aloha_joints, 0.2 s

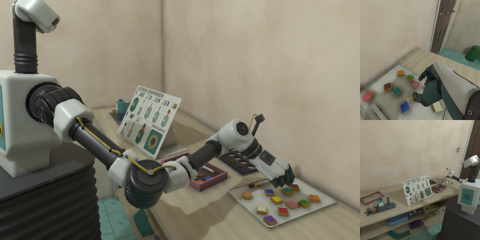R joints 17 60 88 18 -75 110, 495 -672 99, 54 -7 -84, -14 -99 0, 22, tips 15 21 124, 15 73 125, 6 44 74, -10 40 66, -22 39 60. Torso joints 256. Base. Camera -286 -918 534, 72 62 -30, 66 -76 1
[0.290, 1.046, 1.539, 0.308, -1.316, 1.912, 0.23, 0.015, 0.021, 0.124, 0.015, 0.073, 0.125, 0.006, 0.044, 0.074, -0.010, 0.040, 0.066, -0.022, 0.039, 0.060, 0.256, 0.000, 0.000, 0.000]

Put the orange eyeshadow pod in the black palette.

[0.291, 1.045, 1.540, 0.307, -1.317, 1.911, 0.23, 0.015, 0.021, 0.124, 0.015, 0.073, 0.125, 0.006, 0.044, 0.074, -0.010, 0.040, 0.066, -0.021, 0.039, 0.060, 0.256, -0.006, -0.036, 0.042]
